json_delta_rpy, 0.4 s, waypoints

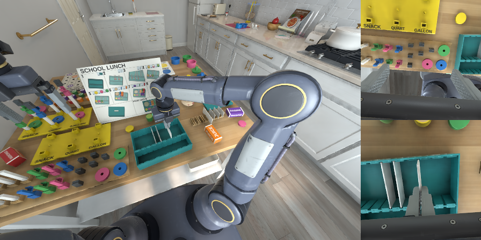R 412 -80 89, 7 1 -100, 9 -100 0, 2. L 401 274 297, 0 0 -100, 0 -100 0, 110. Base. Head -19 49. Camera 46 -24 543, 62 -21 -75, -32 -95 0

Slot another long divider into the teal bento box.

{"right": {"position": {"x": 2.3, "y": -0.2, "z": -20.1}, "rotation": {"roll": -0.6, "pitch": 3.0, "yaw": -0.1}, "grip": 0.01}, "left": {"position": {"x": 0.1, "y": 0.2, "z": -0.3}}, "base": {"forward": 0.6, "left": -0.4, "turn_left": 0.0}}
